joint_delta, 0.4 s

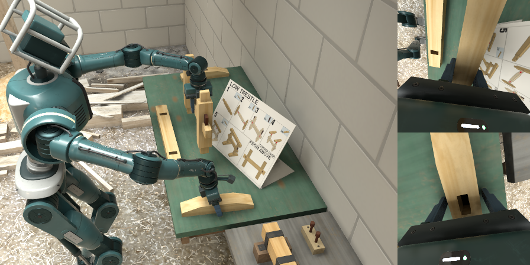R joints 84 33 -121 70 84 -46 -130, 584 -253 14, 25 -2 -97, -8 -100 0, 81. L joints 88 15 -83 56 85 -94 -51, 594 111 218, 0 1 -100, 100 -2 0, 36. Torso joints 401. Base. Camera 267 -1303 1220, 18 77 -61, 97 -23 0

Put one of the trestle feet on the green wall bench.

R499502499502498501506447 L504499499501499495502464 B500500500
